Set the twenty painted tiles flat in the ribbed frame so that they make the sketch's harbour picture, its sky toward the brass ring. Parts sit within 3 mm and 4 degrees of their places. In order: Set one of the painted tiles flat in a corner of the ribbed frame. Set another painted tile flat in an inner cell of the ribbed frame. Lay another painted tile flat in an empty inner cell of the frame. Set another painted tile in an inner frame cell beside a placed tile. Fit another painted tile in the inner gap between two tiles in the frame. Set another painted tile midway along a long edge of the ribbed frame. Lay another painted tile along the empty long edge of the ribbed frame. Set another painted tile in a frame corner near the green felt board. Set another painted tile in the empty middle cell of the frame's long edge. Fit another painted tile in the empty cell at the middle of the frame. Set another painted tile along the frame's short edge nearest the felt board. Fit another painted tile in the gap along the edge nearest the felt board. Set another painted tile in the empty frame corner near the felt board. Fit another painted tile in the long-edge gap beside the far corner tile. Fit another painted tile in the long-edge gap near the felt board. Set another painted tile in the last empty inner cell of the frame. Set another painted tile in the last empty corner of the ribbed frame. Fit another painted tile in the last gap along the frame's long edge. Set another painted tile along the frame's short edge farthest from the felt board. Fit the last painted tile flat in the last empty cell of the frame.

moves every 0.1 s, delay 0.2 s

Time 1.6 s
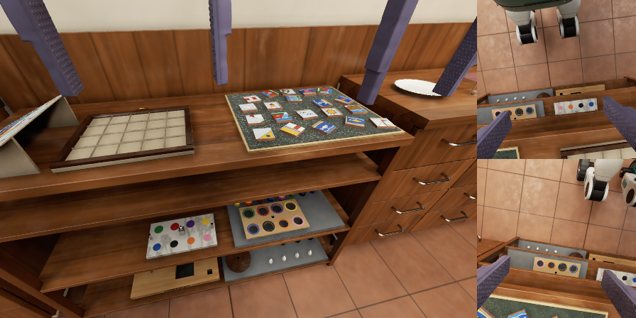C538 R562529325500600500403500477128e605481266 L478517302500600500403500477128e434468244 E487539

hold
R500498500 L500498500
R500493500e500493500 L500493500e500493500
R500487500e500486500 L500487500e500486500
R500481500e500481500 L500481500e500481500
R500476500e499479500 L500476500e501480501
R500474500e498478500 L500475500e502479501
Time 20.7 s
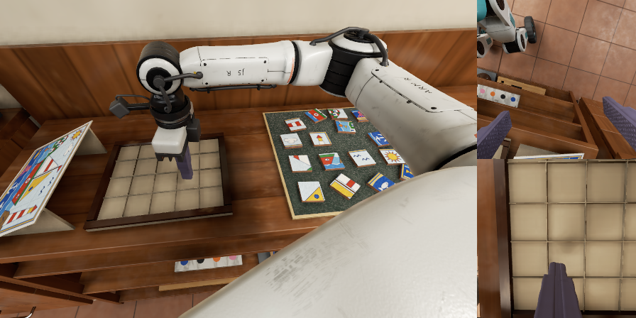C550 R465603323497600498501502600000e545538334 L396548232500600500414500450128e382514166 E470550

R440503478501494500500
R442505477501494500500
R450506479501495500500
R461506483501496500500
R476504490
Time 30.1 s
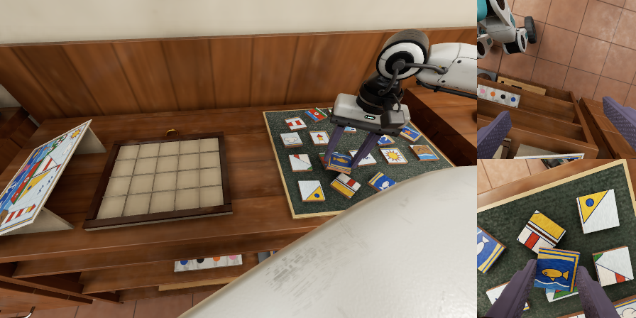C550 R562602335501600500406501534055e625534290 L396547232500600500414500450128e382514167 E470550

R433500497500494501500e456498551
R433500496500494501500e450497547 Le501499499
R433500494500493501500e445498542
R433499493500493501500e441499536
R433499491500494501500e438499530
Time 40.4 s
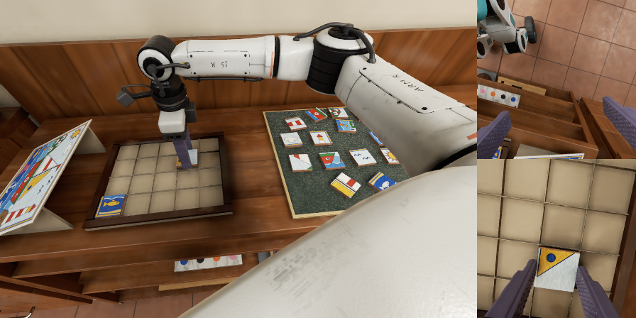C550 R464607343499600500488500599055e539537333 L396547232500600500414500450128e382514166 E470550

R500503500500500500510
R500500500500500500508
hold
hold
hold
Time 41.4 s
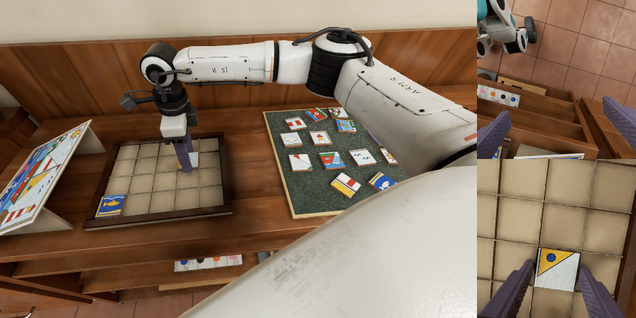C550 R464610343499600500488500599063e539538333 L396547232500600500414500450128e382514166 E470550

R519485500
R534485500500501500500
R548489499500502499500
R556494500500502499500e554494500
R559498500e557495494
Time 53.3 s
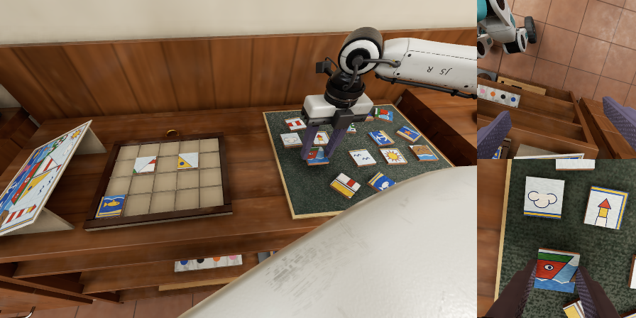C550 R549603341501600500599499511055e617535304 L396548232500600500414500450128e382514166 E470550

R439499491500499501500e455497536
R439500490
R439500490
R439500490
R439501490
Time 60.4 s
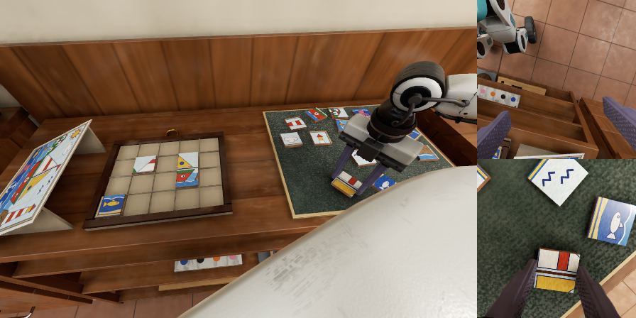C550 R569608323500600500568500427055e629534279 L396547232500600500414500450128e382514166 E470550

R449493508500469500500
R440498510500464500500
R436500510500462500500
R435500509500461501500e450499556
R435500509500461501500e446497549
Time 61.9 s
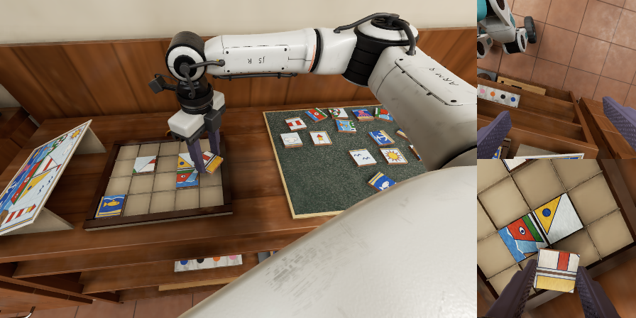C550 R480603336502600500550499587055e551534335 L396547232500600500414500450128e382514166 E470550

R456505508501474501500
R473503506501483501500
R487502504501492501500
R496501504500497501500
hold
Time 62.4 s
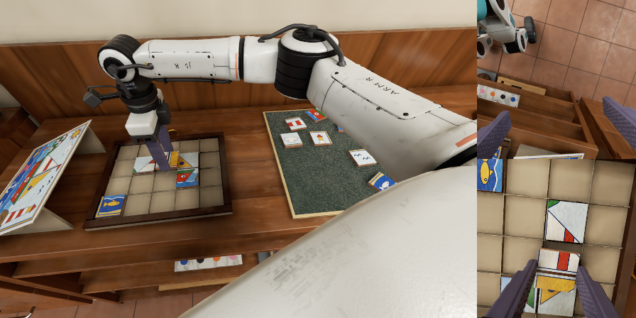C550 R451606339501600500492500600055e524536329 L396547232500600500414500450128e382514166 E470550

R500500501
hold
hold
R500504501500501500500
R500508502
R500509501
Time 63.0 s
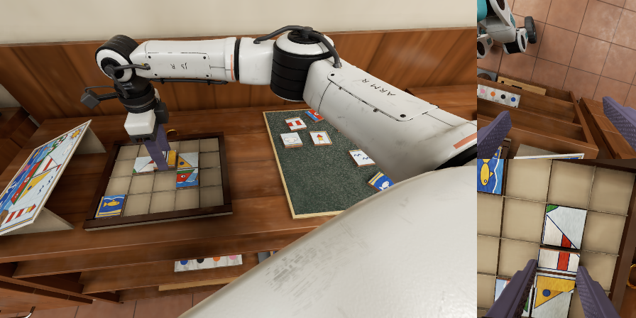C550 R449606341500600500487500599055e523536328 L396547232500600500414500450128e382514166 E470550

R500508500
R500505500
R500503500500500500510
R500501500500500500508
hold
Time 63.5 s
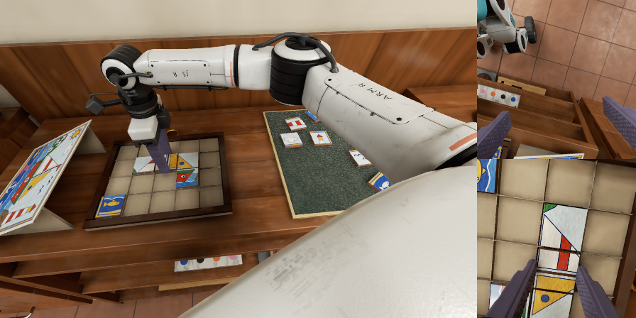C550 R449610341500600500488500599055e523538328 L396547232500600500414500450128e382514166 E470550

hold
hold
hold
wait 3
R501497500
R502493501
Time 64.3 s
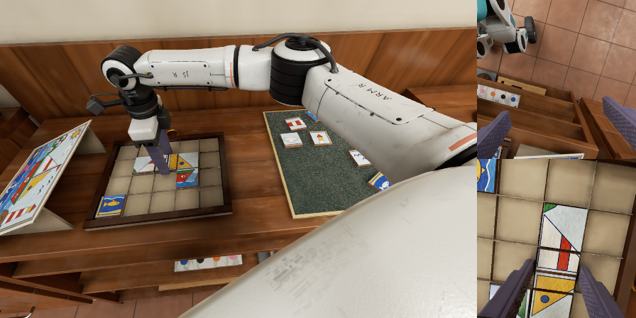C550 R449610341500600500488500599063e523538328 L396547232500600500414500450128e382514166 E470550

R510487502
R520484503
R536485506
R549488508500499500500
R557493509
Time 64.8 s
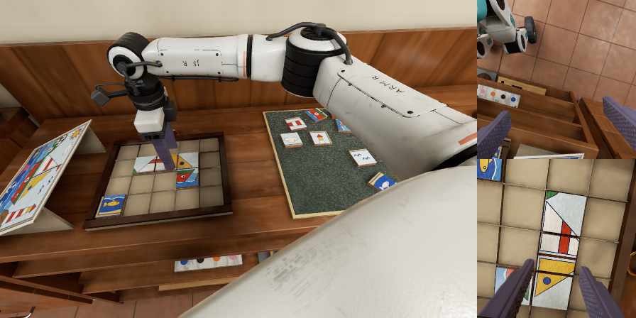C550 R454605342500600500488500599063e528536330 L396547232500600500414500450128e382514166 E470550

R561497510
R563500510499499500500
R563501510
R563501509499499499500
R563500510e554498488
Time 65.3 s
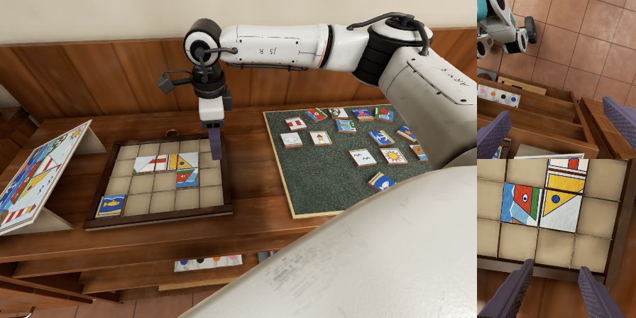C550 R488602347499600501486499599063e559534335 L396547232500600500414500450128e382514166 E470550

R562500510500499499500e553498482
R562500510500499499500e550498478
R562501510e547499476
R562500510499499499500
R562500510
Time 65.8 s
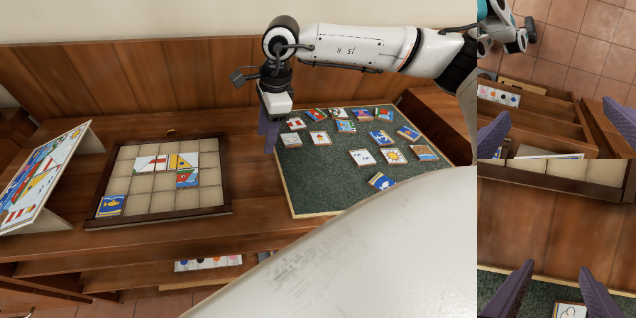C550 R518602352499600501484499599063e590534327 L396547232500600500414500450128e382514166 E470550

R562500510500499500500
R562500510
R562500510500499499500
R561500510
R561500510500499499500
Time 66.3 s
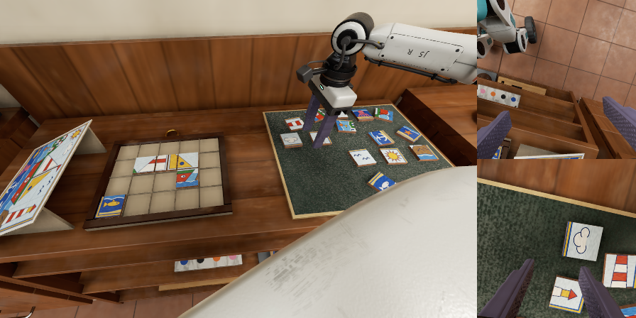C550 R553602358499600500483499598063e612534310 L396548232500600500414500450128e382514166 E470550

R562501510
R562503510500499499500
R562505510
R560508510500499500500
R552509508
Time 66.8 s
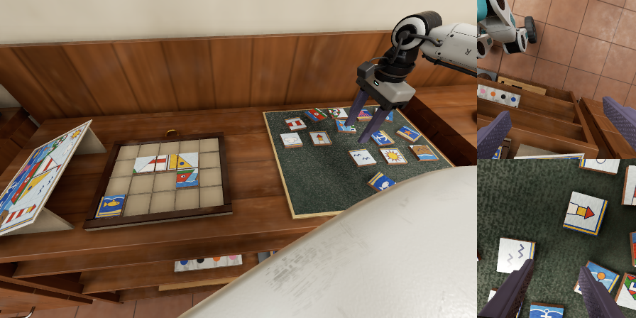C550 R590603364499600500481500598063e622534297 L396548232500600500414500450128e382514166 E470550

R541509506501499499500e503502496
R526506505e502503498
R513503503e500502500
R504501501
hold
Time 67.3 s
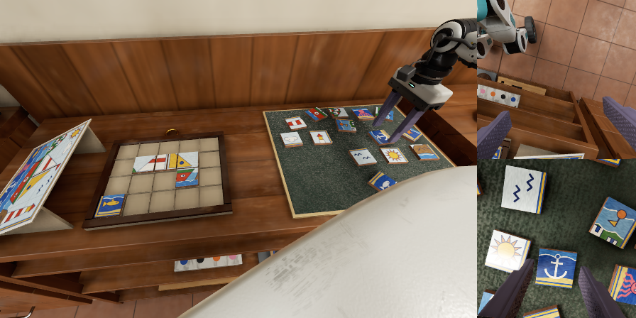C550 R611606367499600500480499598063e624534293 L396547232500600500414500450128e382514166 E470550

hold
R501504500499499499500
R501509500
R500510500
R500508500
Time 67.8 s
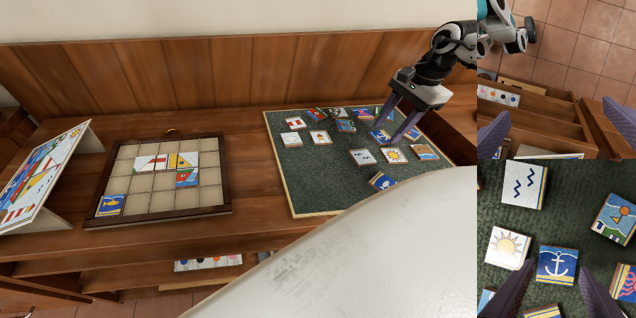C550 R613607368500600500479500598063e623534294 L396547232500600500414500450128e382514166 E470550

R500506500
R500503500500500500460
R500501500500500500460
R500500500500500500460
hold
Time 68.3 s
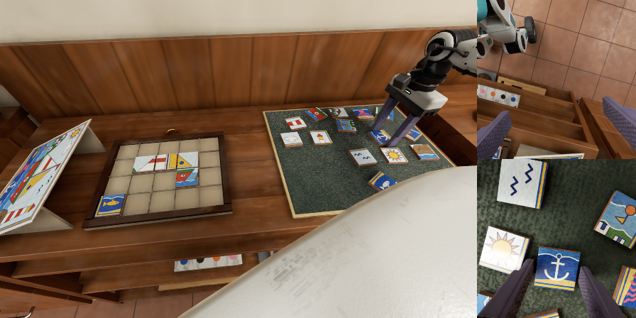C550 R613611368500600500479500598063e623534294 L396547232500600500414500450128e382514166 E470550

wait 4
R500500500500500500490
R500500500500500500490
R500499500500500500490
R500497500
R499493500
R497488499500501500500
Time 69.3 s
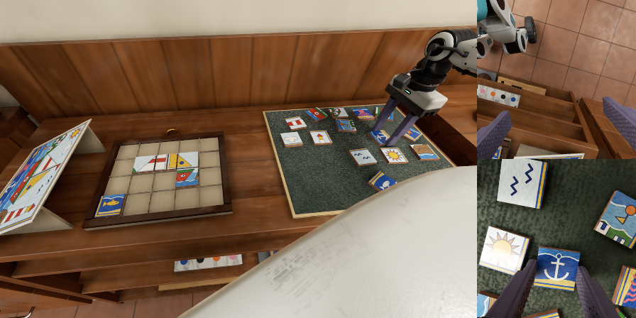C550 R613611368500600500479501598055e623534294 L396547232500600500414500450128e382514166 E470550

R491484497500502500500
R478484492500506500500
R464488487500511500500
R451493483500515500500
R442497479499517501500
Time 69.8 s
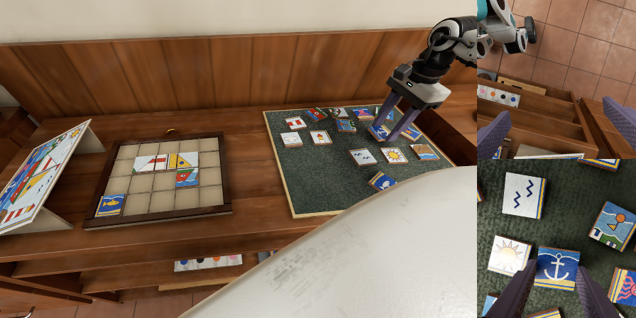C550 R608604366500600500483500599055e624533293 L396547232500600500414500450128e382514166 E470550

R437500478499518501500
R436501478500519501500
R436500477500520501500
R435500477499519501500
R436500478499519501500e480501529
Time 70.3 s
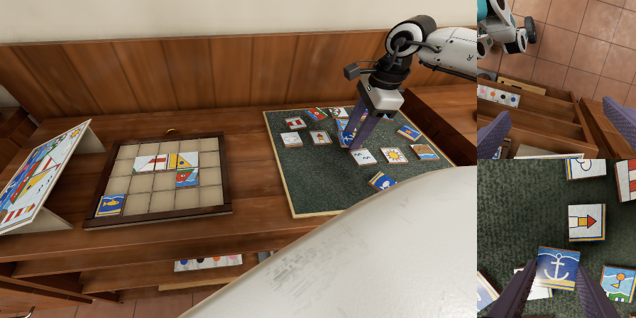C550 R577603355501600500515500599055e622533295 L396547232500600500414500450128e382514166 E470550

R436500478500520501500e476497532 Le500499499
R436500478500520501500
R437499478500519500500
R437501477499519501500
R436500478500519501500
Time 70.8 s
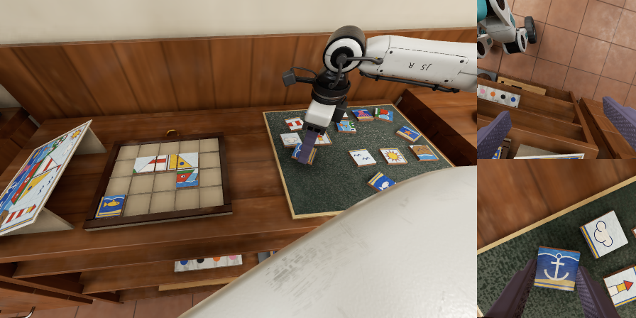C550 R546603344501600500546500589055e610534312 L396548232500600500414500450128e382514166 E470550

R436499478500520501500e447499532
R437500478500520501500e442498528
R437500478500519501500e439499523
R436500478500519501500e436500517
R436500478500519501500e435500511
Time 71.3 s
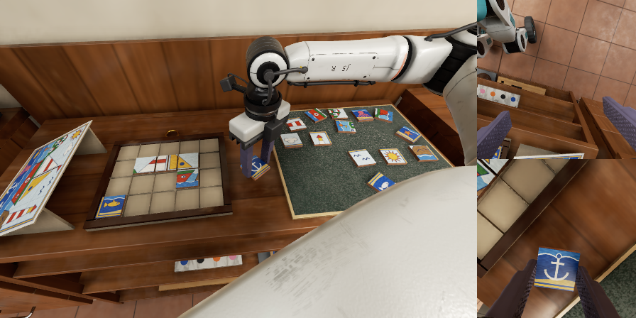C550 R511604331501600500574500567055e582535330 L396548232500600500414500450128e382514166 E470550

R437501477500519501500e435501504
R437503477500519501500e434503498
R438505479500519501500e439502493
R446506482500516501500e446502489
R457505485500513501500e460503489
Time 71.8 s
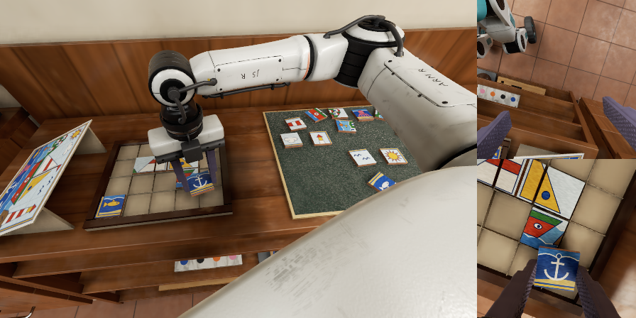C550 R473604318501600500594499533055e546534335 L396547232500600500414500450128e382514166 E470550

R474504491500509501500e476504492
R487501497
R495500499500501501500
hold
hold
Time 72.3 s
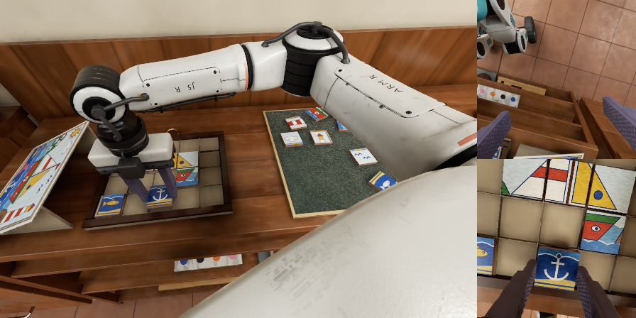C550 R453605311500600499599500513055e526535330 L396547232500600500414500450128e382513166 E470550

hold
R501504500
R501507499
R501509500
R500508500
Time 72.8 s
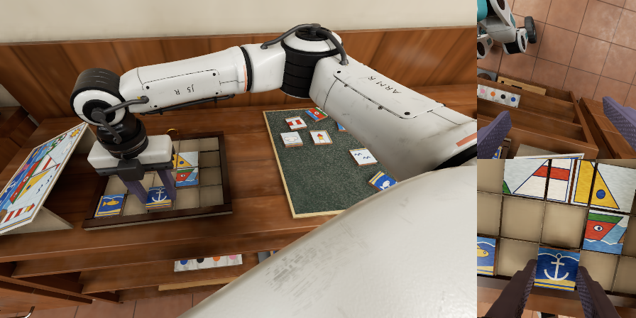C550 R453607311500600499599500513055e526535330 L396547232500600500414500450128e382513166 E470550

R500505500
R500502500501501500510
R500501500500500500508
R500500500500500500500
hold
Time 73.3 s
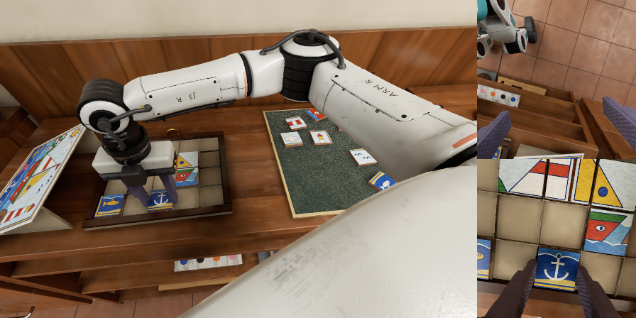C550 R453609311500600500599500512055e526537330 L396547232500600500414500450128e382513166 E470550

hold
R501497500
R503493501
R510487503
R520484505
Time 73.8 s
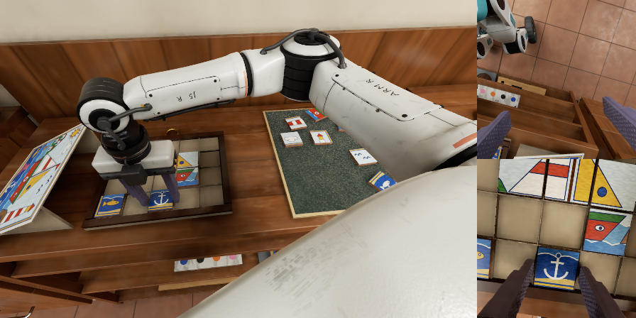C550 R453609311500600500599500512063e526537330 L396547232500600500414500450128e382513166 E470550

R536485510
R549488513
R558493515500499499500
R561498516
R562500517
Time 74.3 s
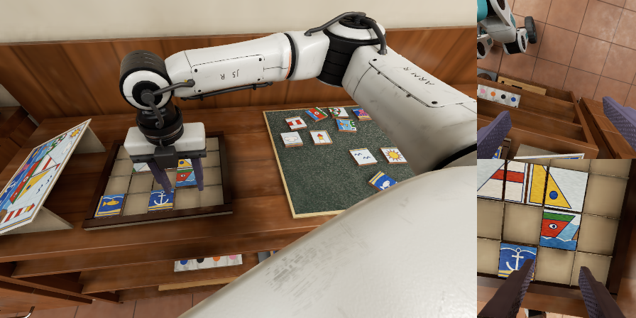C550 R471601315499600500599501513063e542533334 L396547232500600500414500450128e382513166 E470550

R563500517
R564500517
R563501516499499499500e565499480
R563501516e561498473
R563501517500499499500e559499467
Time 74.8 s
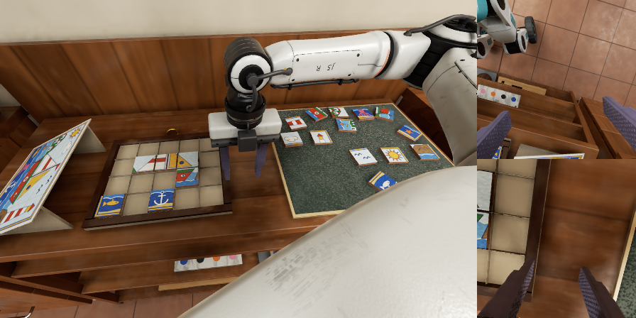C550 R506601325499600500599501513063e577534332 L396547232500600500414500450128e382514166 E470550

R563500517e554500462
R562499517
R562500516
R563501516
R563501517
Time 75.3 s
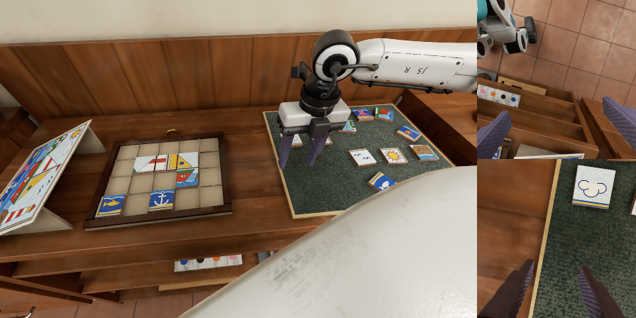C550 R540602334499600500599501515063e609534313 L396547232500600500414500450128e382514166 E470550

R562502517500499499500
R562505517
R560508516
R552509514e510500477
R542509511501499499500e506502485
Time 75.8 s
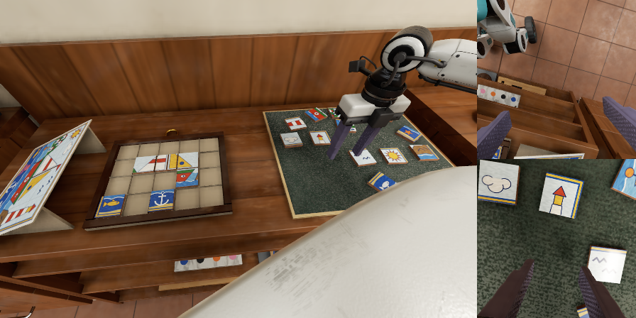C550 R571603342499600500599501515063e625534290 L396547232500600500414500450128e382514166 E470550

R527506508e504501492
R513503504e502500497
R504501502
hold
R500500500
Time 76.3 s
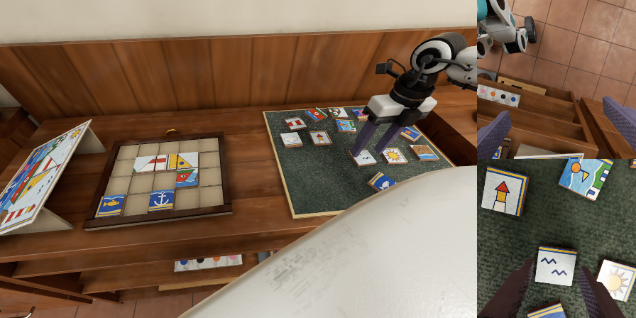C550 R590606347499600500599500516063e628534283 L396547232500600500414500450128e382514166 E470550

hold
R500501500
R499504500
R498508499499499500500
R498509499
R499509500
R500506500
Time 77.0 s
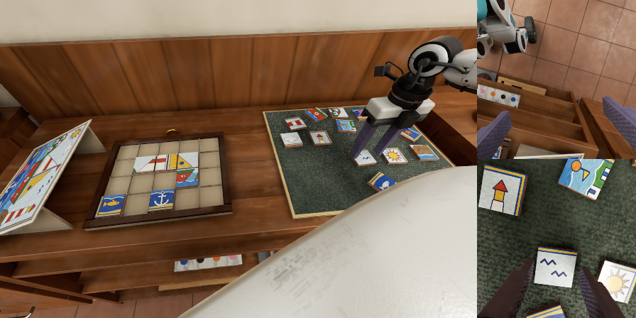C550 R590608347500600500599500516063e628534283 L396547232500600500414500450128e382514166 E470550

R500503500501500500460
R500501500500500500460
R500500500500500500460
hold
hold
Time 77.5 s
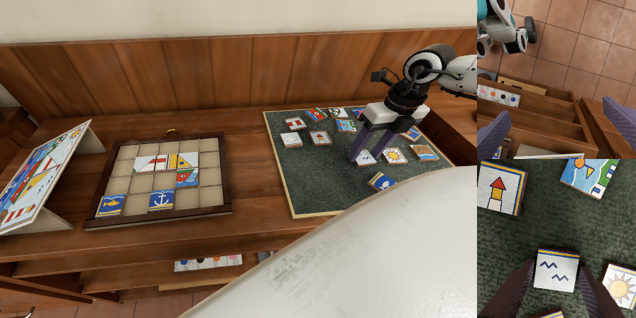C550 R590611347500600500599500517063e628534283 L396547232500600500414500450128e382514166 E470550

R500500500500500500490
R500499500500500500490
R500497500500500500490
R499493500
R497488500
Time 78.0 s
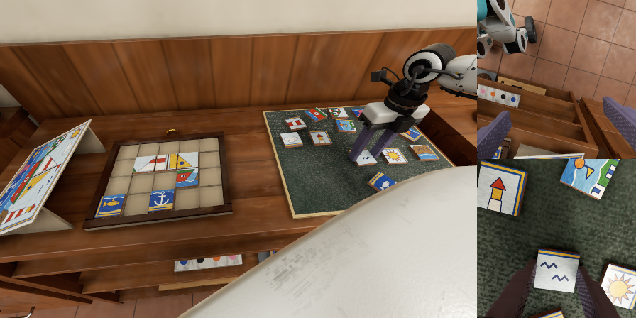C550 R590611347500600500598500517055e628534283 L396547232500600500414500450128e382514166 E470550

R492484500
R479484502
R465488503
R452494505500501500500
R443498505
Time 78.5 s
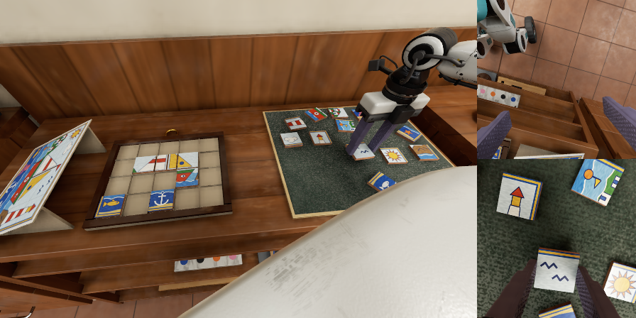C550 R583604348500600500599500517055e627534285 L396547232500600500414500450128e382514166 E470550

R439499505
R439500505
R439500505500501501500e467499542
R439500505e463497540
R439500505e458498539
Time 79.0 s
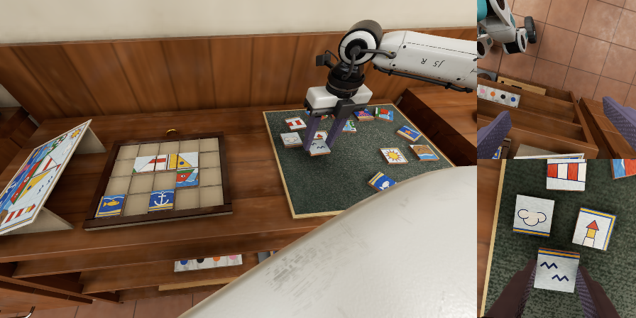C550 R552603350501600500599499516055e615535306 L396547232500600500414500450128e382514166 E470550

R439500505e455500535
R439499505500501500500e451500531
R439499505e449499527
R439500505
R439500505
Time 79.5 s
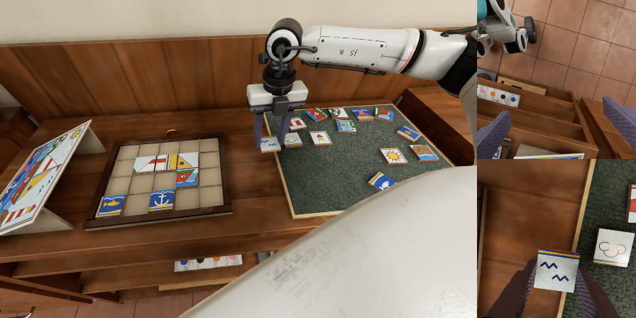C550 R518603353501600499599499514055e591534326 L396547232500600500414500450128e382514166 E470550

R439501505501501501500
R439501505
R440503505
R442504505
R449505505
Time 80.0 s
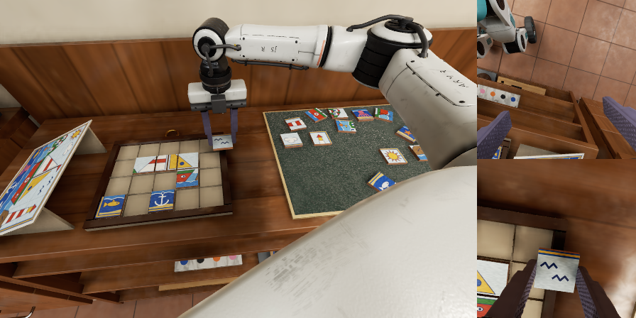C550 R488604355501600499599499513055e560535335 L396548232500600500414500450128e382514166 E470550

R459505504501501501500
R474504503
R488502503
R496501502
hold
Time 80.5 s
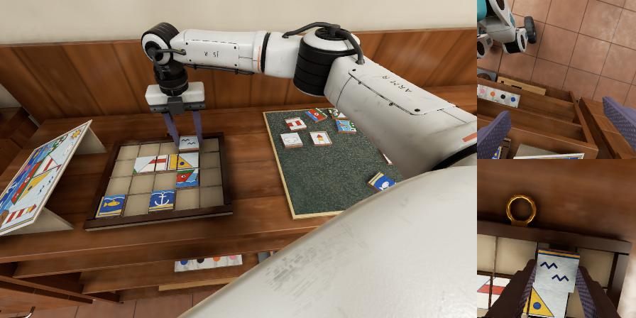C550 R463606357500600500599500512055e534536332 L396548232500600500414500450128e382514166 E470550

hold
hold
R501503501
R500507501
R500509501
R500508500
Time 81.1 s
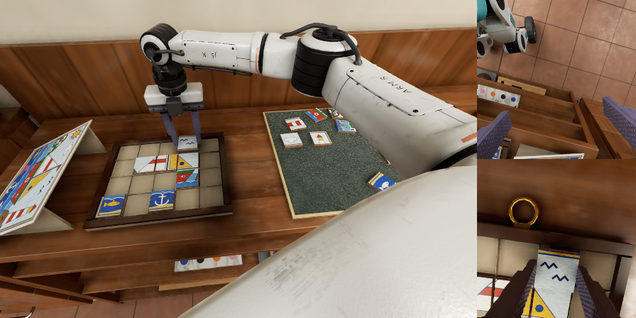C550 R462607357500600500599500512055e533537332 L396548232500600500414500450128e382514166 E470550

R500505500
R500502500500500500510
R500501500500500500508
hold
R500500500
